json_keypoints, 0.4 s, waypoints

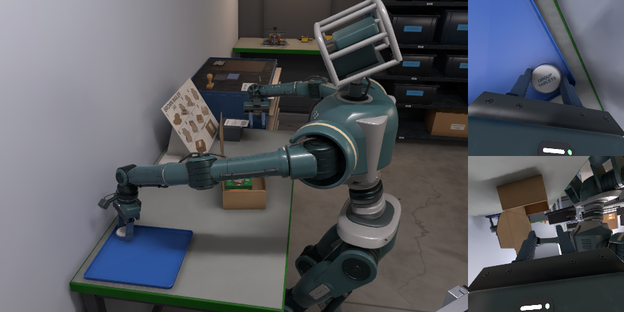R 470 -269 173, -45 81 -37, -87 -49 -1, 40. L 627 404 20, 9 18 -98, 91 -42 0, 55. Base. Camera -200 1126 863, 43 -77 -48, -87 -49 -1
{"right": {"points": [524.6, -366.5, 217.3, 496.3, -254.4, 173.4, 444.1, -283.9, 172.6]}, "left": {"points": [616.1, 382.5, 137.4, 660.8, 388.6, 20.1, 592.9, 420.2, 19.7]}, "base": [0.0, 0.0, 0.000]}

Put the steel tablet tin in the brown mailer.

{"right": {"points": [524.7, -366.4, 217.3, 496.3, -254.3, 173.3, 444.2, -283.8, 172.6]}, "left": {"points": [616.1, 382.2, 153.6, 659.6, 388.9, 36.3, 594.1, 419.4, 35.9]}}
